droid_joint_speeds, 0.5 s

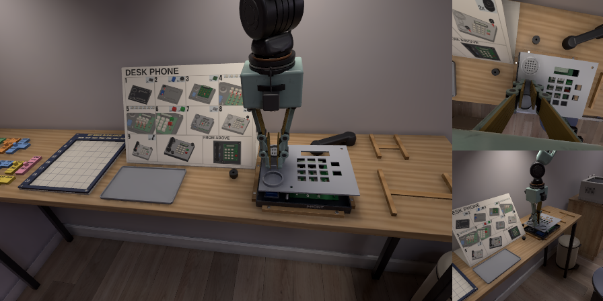R joints 52 45 105 -1 31 40, 499 -600 90, -2 1 -100, -100 0 2, 15. Torso joints 158. Camera 480 -83 520, 21 -77 -61, -98 -18 -11

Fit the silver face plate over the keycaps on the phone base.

[-0.01, 0.03, -0.02, 0.00, -0.02, 0.01, 1.00, 0.000]
